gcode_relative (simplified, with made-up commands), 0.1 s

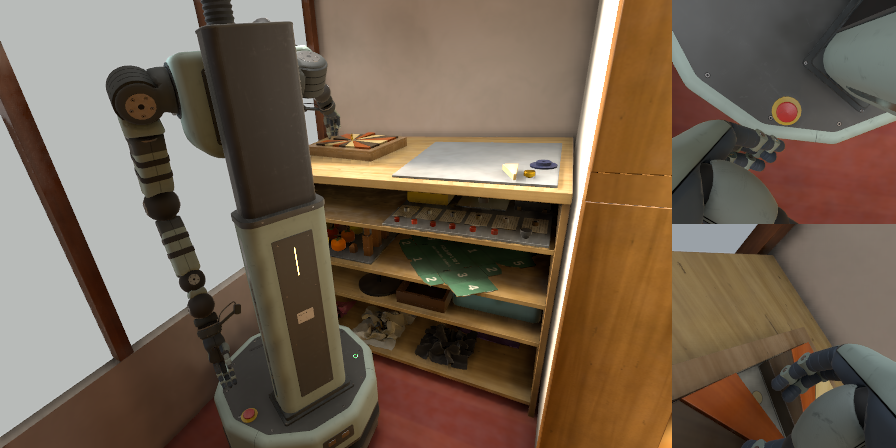R 450 -493 873, 1 0 -100, 61 -79 1, 44, tips 12 11 105, 20 68 106, 5 67 105, -8 34 55. L -78 202 419, -92 0 -39, -39 -1 92, 81, tips 13 10 103, 18 -89 104, 3 -90 105, -11 -90 102. Base. Camera -874 279 1144, 80 -45 -40, -53 -84 -10

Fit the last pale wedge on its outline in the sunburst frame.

T1 G91 G1 X-18.6 Y-3.8 Z12.2 A0.0 B0.0 C-2.4 S44.1
